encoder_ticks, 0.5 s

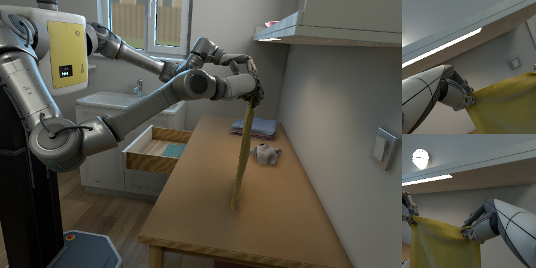R joints 41 35 -27 102 37 -34 53, 784 -109 1203, 39 72 -58, 83 0 56, 0, tips 18 46 134, 27 58 136, 4 52 136, -11 46 129. L joints 55 40 -46 106 11 -63 71, 784 104 1221, 53 -24 -81, -83 0 -55, 0, tips 17 -42 135, 26 -54 136, 4 -52 135, -11 -51 132. Torso joints 834. Base. Camera 729 -947 1363, -10 94 -33, 99 14 8
2509,2450,1742,3203,2466,1658,2650,0,18,46,134,27,58,136,4,52,136,-11,46,129,2669,2506,1529,3253,2178,1330,2859,0,17,-42,135,26,-54,136,4,-52,135,-11,-51,132,834,0,0,2048

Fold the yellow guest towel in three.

2512,2446,1742,3193,2463,1669,2644,0,22,79,117,20,37,126,6,41,129,-11,47,129,2665,2501,1530,3245,2156,1343,2862,0,22,-78,118,20,-33,126,5,-43,130,-11,-52,132,834,0,0,2048
